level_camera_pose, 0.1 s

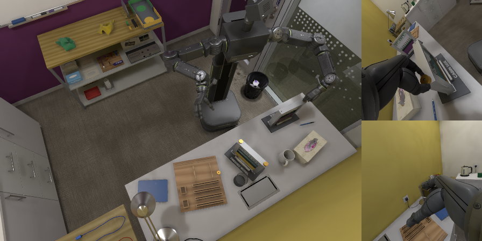R 120 995 522, 45 53 -72, -72 -27 -64, 81, tips 13 -10 103, 18 89 104, 3 90 105, -11 90 102, -24 88 86. L 873 1303 787, 0 100 0, 84 0 54, 13, tips 14 -21 104, 13 -56 105, 6 -37 56, -9 -35 50, -18 -34 45. Base. Camera 2291, -2 90 43, 100 2 0
R530749381545553428428473436081t500500500i500500500m500500500r500500500l500500500 L718826447500600500584500554013t500500500i500500500m500500500r500500500l500500500 B500500500

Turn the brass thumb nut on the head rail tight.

L718826447500600500586500552000t499486496i502514496l500500501
